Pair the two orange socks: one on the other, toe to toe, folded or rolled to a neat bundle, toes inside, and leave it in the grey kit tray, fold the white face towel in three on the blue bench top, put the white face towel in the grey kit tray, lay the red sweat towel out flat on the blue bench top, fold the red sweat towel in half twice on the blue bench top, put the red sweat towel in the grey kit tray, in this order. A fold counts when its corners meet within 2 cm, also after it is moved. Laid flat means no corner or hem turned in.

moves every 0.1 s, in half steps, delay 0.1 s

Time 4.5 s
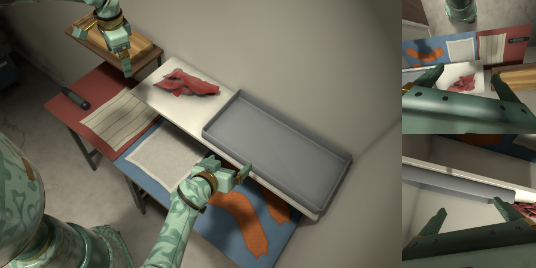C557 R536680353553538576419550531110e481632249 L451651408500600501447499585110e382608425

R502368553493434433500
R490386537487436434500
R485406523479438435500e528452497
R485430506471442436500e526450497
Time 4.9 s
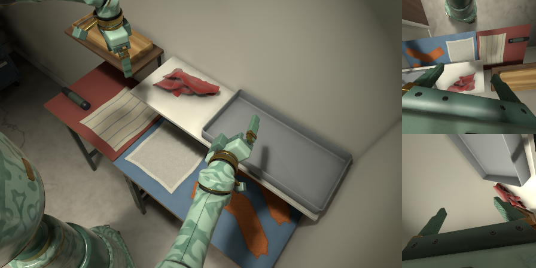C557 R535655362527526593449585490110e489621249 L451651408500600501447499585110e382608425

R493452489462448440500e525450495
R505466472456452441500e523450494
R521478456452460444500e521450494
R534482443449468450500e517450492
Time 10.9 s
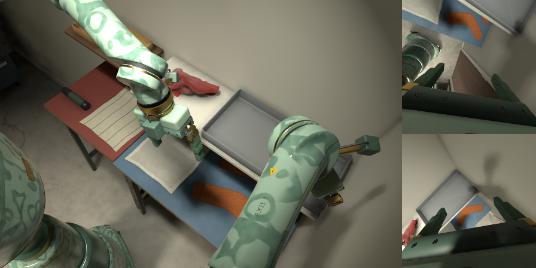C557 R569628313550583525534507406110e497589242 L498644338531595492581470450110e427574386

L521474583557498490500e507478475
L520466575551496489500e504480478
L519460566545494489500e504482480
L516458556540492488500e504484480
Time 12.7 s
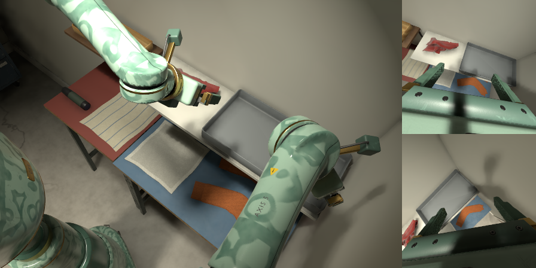C557 R569628313550583525535507406110e497589242 L506627365541573555584493446110e429566377

hold
R498502500 L498502500
R498508500e500512500 L498510500e500512500
R498518500e500522500 L500518500e500522500
R500528500e500532500 L500528500e500530500
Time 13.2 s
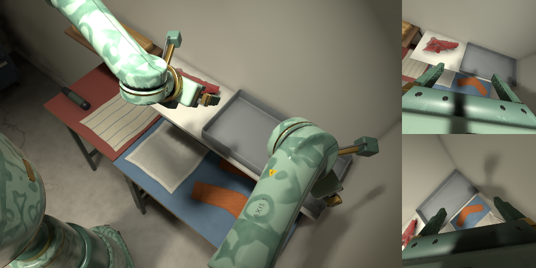C557 R569630313550583525535507406110e497592242 L506630365541573555584493446110e429568377

R500536500e500538500 L500536500e500536500
R498546500e500546500 L498546500e500542500
R498552500e500550498 L498552500e502546500
R498550500e500548500 L498550500e502546500
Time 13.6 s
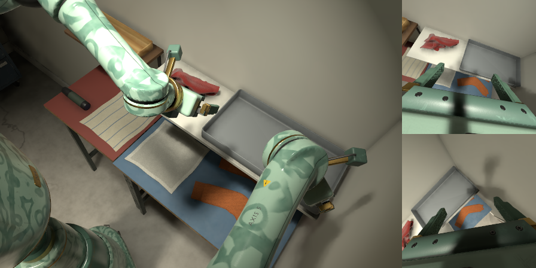C557 R569640313550583525535507406110e497601242 L506640365541573555584493446110e429577377

R500542500e500542500 L498542500e502542500
R500536500e500538500 L498536500e500538500
R498536500e500540498 L498536500e500538500
R498538500e500542498 L500540500e500540500
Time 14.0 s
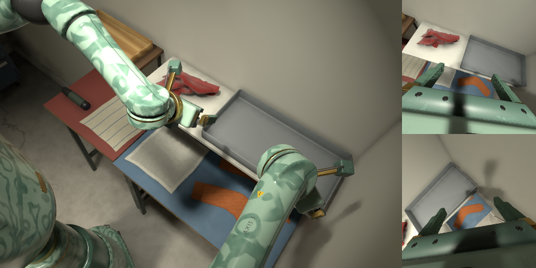C557 R569649313550583525535507406110e497610242 L506649365541573555584493446110e429586377

R498542500e500542500 L500542500e502542500
R500536500e500538500 L498536498e502536500
R500530500e500532500 L498530500e500530500
R498532500e502534498 L498532500e500532500
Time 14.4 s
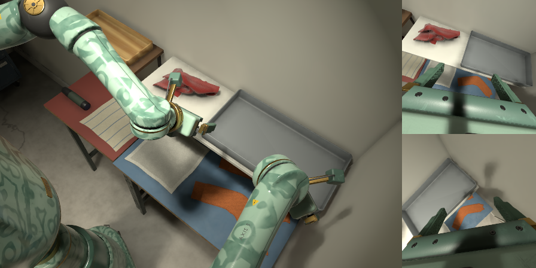C557 R569657313550583525535507406110e498619242 L506657365541573555584493446110e429594377

R498538500e502542498 L498538500e500540500
R498544500e500546498 L498544500e502544500
R500542500e502544498 L500542500e502542502
R500542500e502544498 L500544500e502544502
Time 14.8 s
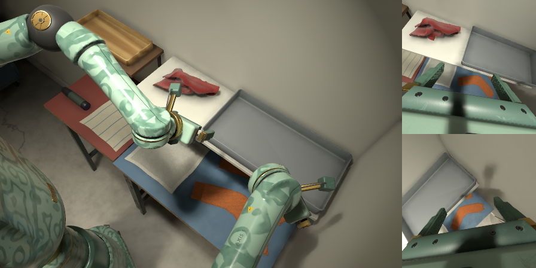C557 R569667313550583525535507406110e498628242 L506666365541573555584493446110e430603378

R498544500e502546498 L498544500e502544502
R498544500e502548498 L498544500e502544502
R500544498e502546498 L500544500e502544502
R500542498e502544498 L500544500e502542502
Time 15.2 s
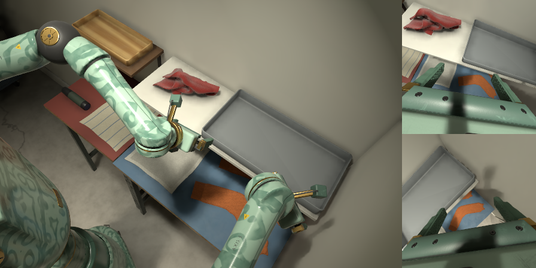C557 R569677313550583525534507406110e498638242 L506676365541573555584493446110e430613378

R498540500e502544498 L498540500e502538502
R498538500e502542498 L498538500e502538502
R498532500e504540498 L498532500e502534502
R498522500e504532498 L498522500e500526502
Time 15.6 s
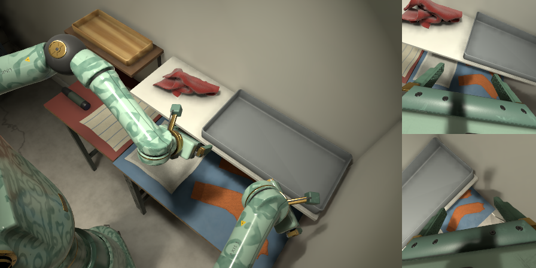C557 R569685313550583525534507406110e499647241 L506685365541573555584493446110e430621378

R498512500e502520498 L498512500e502516502
hold
hold
hold
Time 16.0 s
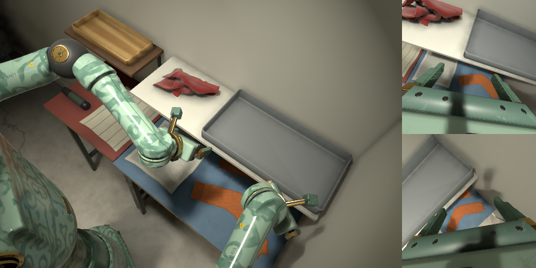C557 R569686313551583525535507406110e499650241 L506686365541573555584493446110e430623379

hold
hold
R500504500 L500502500
R498508500e500510500 L498508500e500508500
